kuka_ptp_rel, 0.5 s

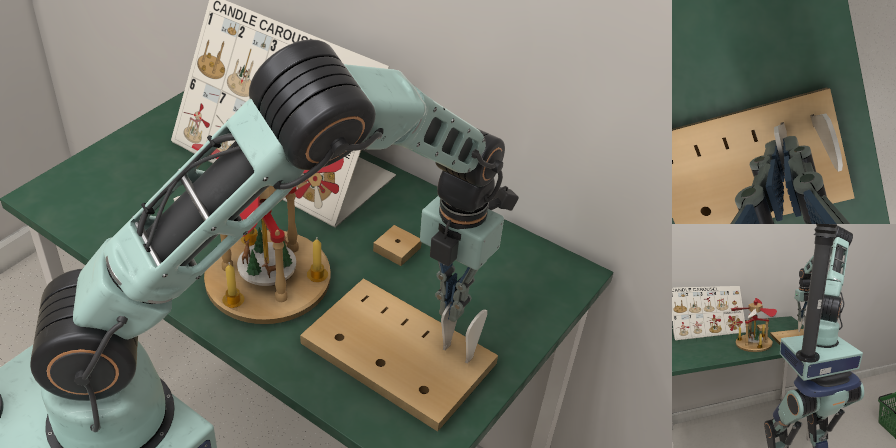R joints 43 39 31 101 -26 47 0, 508 -171 113, 1 0 -100, 1 -100 0, 3. Torso joints 369. Base. Camera -278 -606 1061, 57 48 -67, 64 -77 0

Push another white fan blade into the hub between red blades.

PTP_REL {A1 3.35, A2 -2.41, A3 2.98, A4 -0.68, A5 3.77, A6 3.26, A7 -4.37}
GRIP(0.0)
